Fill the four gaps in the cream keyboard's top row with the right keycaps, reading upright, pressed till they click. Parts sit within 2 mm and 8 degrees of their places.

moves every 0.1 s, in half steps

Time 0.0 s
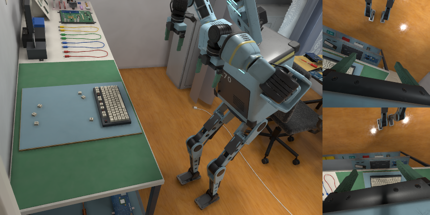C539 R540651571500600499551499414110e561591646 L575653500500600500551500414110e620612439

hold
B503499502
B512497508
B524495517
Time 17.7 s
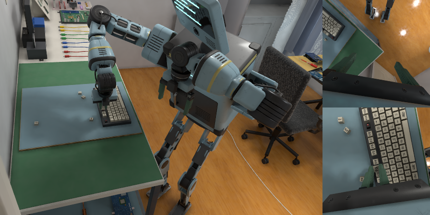C539 R462718508490594532594499534015e448624552 L536653446500600500577500436110e599611404

R500516500500500498500
R500516500e496514501
R500516502
R499516502
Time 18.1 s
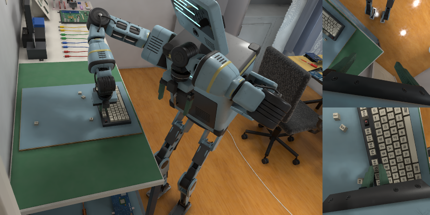C539 R462722508491594532594498534015e448627552 L536654446500600500577500436110e599612404

R499516502
R499520502
R499524504
hold
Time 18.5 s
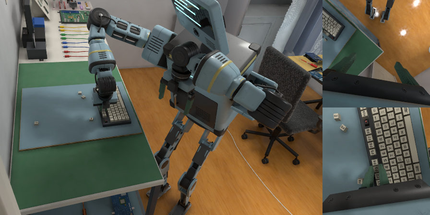C539 R462722508489594532594499534015e448627551 L537653446500600500577500436110e599612404

R499522504
R499510502
R498500500
R500498500
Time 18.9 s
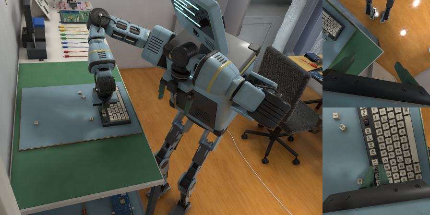C539 R462722508491594532594498534015e448627552 L536654446500600500577500436110e599612404

hold
hold
hold
R500498500500500500510
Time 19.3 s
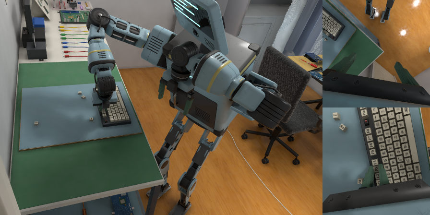C539 R462722508491594531594498534015e448627552 L536653446500600500577500436110e599612404

hold
R500496500
R502490501
R498484499498506499500
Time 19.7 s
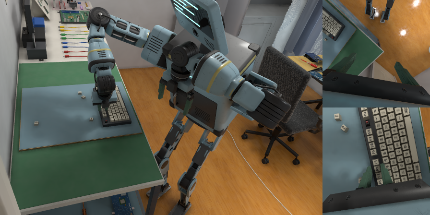C539 R462720508491595531594498533025e448626552 L536653446500600500577500436110e599612404

R481482488489526497493
R459484477481548497500
R436490468479558497506
R425494463477558499500
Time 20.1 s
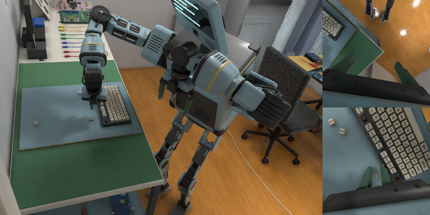C539 R451717503502598519600499499027e448627560 L536653446500600500577500436110e599612404

R418498461478556501500
R416500459479554505500
R411502458479554507500e496516501
R409500457480554509500e495520495
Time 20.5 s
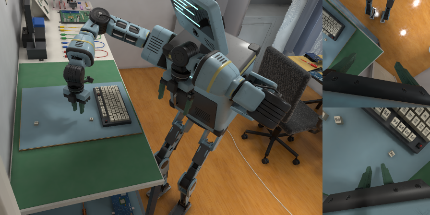C539 R433717494503600502591498459027e447630561 L536653446500600500577500436110e599612404

R407504459480554511500e496512483
R407504459481554515500e496508476
R408506461483554516500
R406508462485554516500
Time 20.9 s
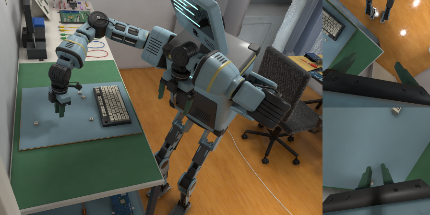C539 R412718485491599490567499426027e446633557 L536653446500600500577500436110e599612404

R408512461486554520500
R410516463489554521500
R418520469491554523500
R432524476493550520500
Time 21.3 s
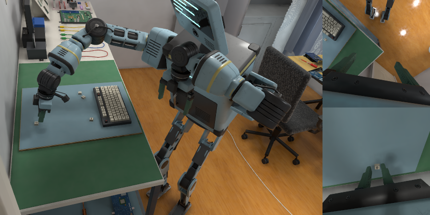C539 R394722478473596490532500405027e446636544 L536653446500600500577500436110e599612404

R461524485496534516500
R486520493498516509500
R498512499
hold
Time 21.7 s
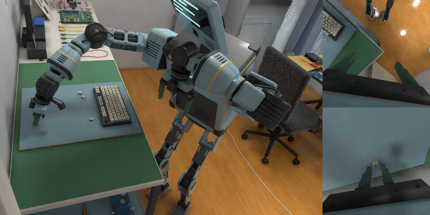C539 R390725477467594492520499402027e447638538 L536653446500600500577500436110e599612404

hold
hold
R500506500
R500508500
R502508500502500501500
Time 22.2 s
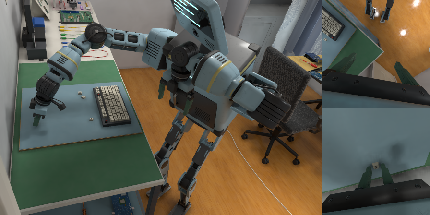C539 R390726477467594493521499402027e447639538 L536653446500600500577500436110e599612404

R500504498502500501473
R500502500500500500500
R500500500
hold
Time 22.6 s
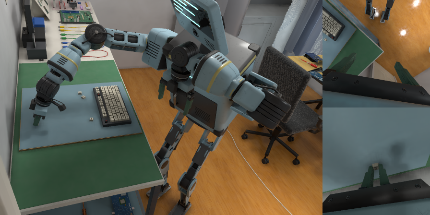C539 R390727477467594493521500402015e447639538 L536653446500600500577500436110e599612404

hold
R500492500
R502480501500496500500
R516464515500476500500
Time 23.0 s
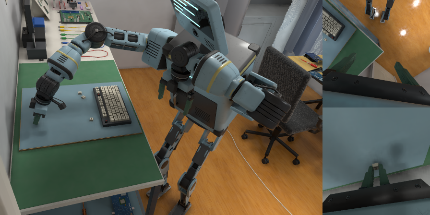C539 R391724477467594492524500403015e447638538 L536653446500600500577500436110e599612404

R535456533500454500500
R550460551500444498500
R563470563501442498500
R568480568501442498500
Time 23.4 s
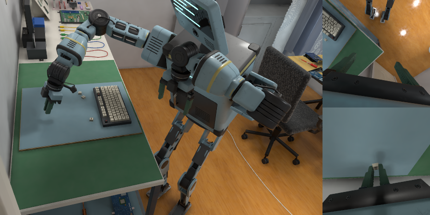C539 R402716489473594479561501421015e446631560 L536653446500600500577500436110e599612404

R571486569500444498500
R574490574500446498500
R577492576501446498500
R577496576501446498500
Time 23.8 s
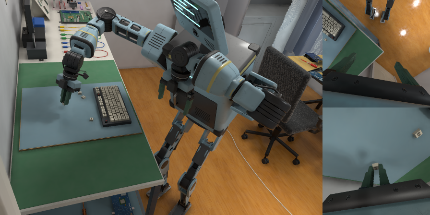C539 R418713505483594470588500452015e452637587 L536653446500600500577500436110e599612404

R576500574501446498500
R574502574500446500500
R577502576502446500500e570622584
R575504578501448498500e577606568
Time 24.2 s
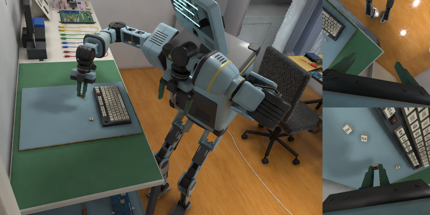C539 R435713520496594466599501490015e465661609 L536653446500600500577500436110e599612404

R574508581501448498500e578582555
R572512575501448498500
R564514568502450500500
R546512551502462500500
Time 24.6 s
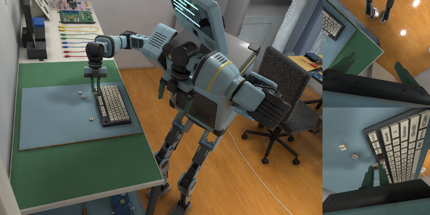C539 R449715536508594466596501526015e481677619 L536653446500600500577500436110e599612404

R529512532501476498500
R512508516501488498500
hold
hold
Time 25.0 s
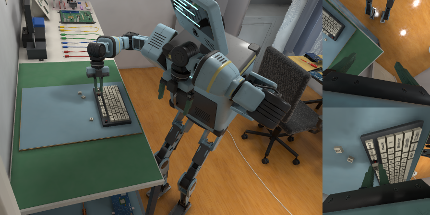C539 R451717538512594468594500534015e485679621 L536653446500600500577500436110e599612404

hold
R500506500498500500500
R500512500
R500516502498500500500
R498516500
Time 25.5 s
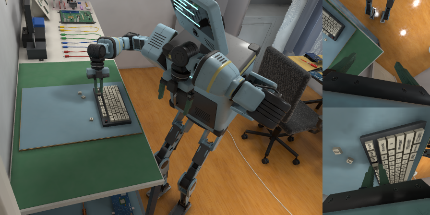C539 R451719538512594467594500534015e486679621 L536653446500600500577500436110e599612404

R498516500
R500516500
R502516500
R501516498
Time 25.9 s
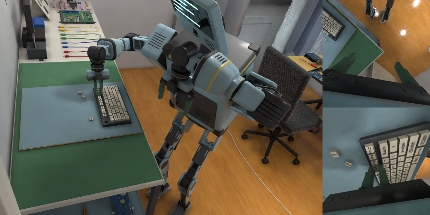C539 R451721538511593466594501534015e487680621 L536653446500600500577500436110e599612404

R501520498500500500500
R501522498
hold
R501520498
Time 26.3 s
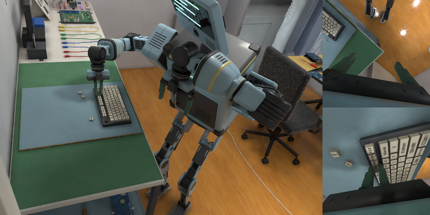C539 R451722538510593466594502534015e487680621 L537653446500600500577500436110e599612404

R501510498
R500500500
R500498500
hold
